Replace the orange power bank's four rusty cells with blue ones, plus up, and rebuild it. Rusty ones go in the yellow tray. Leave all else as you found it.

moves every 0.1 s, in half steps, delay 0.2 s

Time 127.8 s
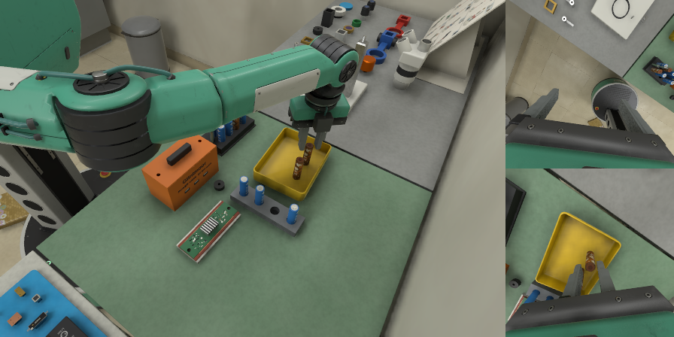C550 R537626374500600500599500514027e459562320 L493572481500600500481500402110e436548548

R434476430
R429488423
R430496426
R431504429
R437514434
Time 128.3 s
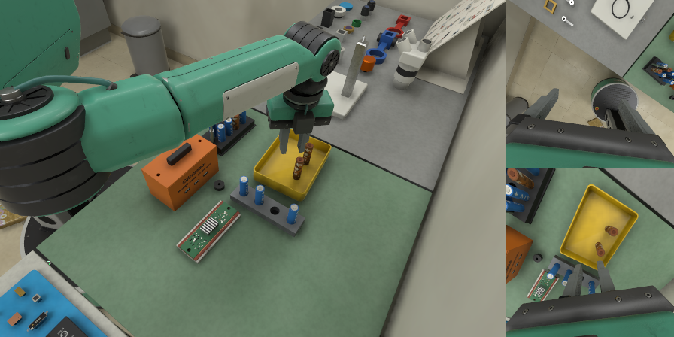C550 R522616358501600500599499514027e450553298 L493572481500600500481500402110e436548548

R453524451
R473528473
R488518488
R495504496
hold
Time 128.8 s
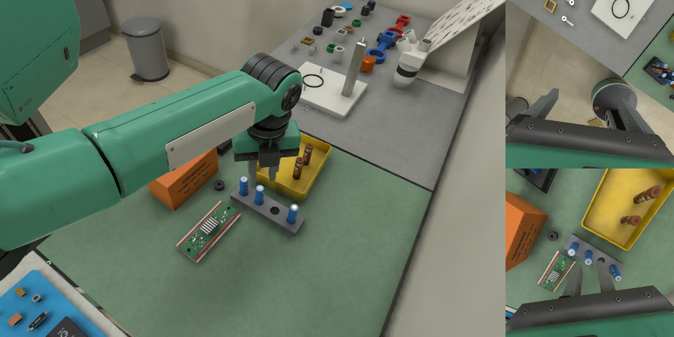C550 R509621344501600500599499514027e440555281 L492572481500600500481500402110e435548549

hold
R498518499
R498536499
R498542499
R499536497
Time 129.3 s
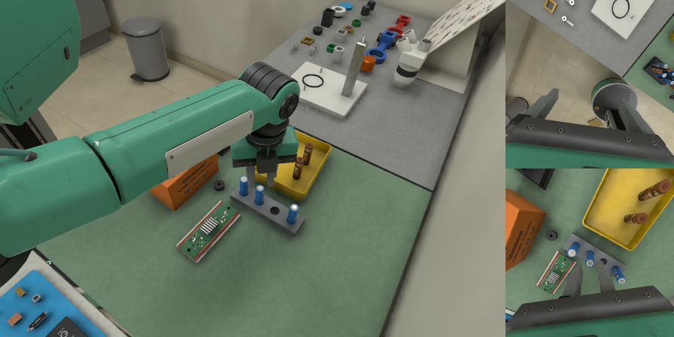C550 R508624343500600500599500514027e440556280 L493572481500600500481500402110e435548548

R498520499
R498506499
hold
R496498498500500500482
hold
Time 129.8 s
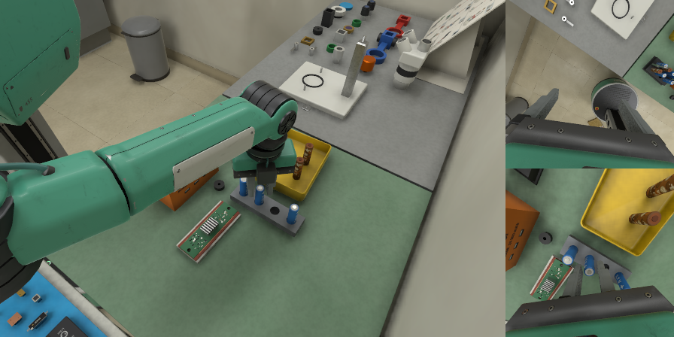C550 R509631343500600500599500514027e441560281 L493572481500600500481500402110e435548548

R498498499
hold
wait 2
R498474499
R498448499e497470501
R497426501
